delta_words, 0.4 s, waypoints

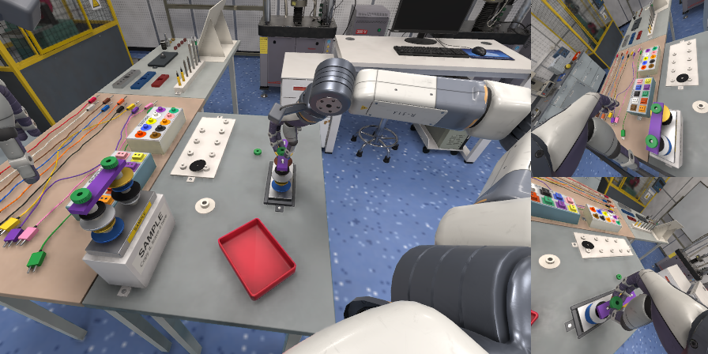R 44 378 481, 0 100 0, -54 0 84, 18, tips 16 31 124, 24 64 125, 6 63 125, -10 43 56, -22 42 51. L -327 210 267, 0 100 0, 58 0 -81, 96, tips 15 12 123, 21 -106 124, 4 -106 125, -13 -107 122, -28 -104 102. Base. Head -36 45. Camera 538, 0 70 71, 100 0 0

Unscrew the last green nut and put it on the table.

R left 44 down 23 away 39 cw 29 close 14t501518494i499491498m500493496r500499500l500500500 L right 0 B500500500
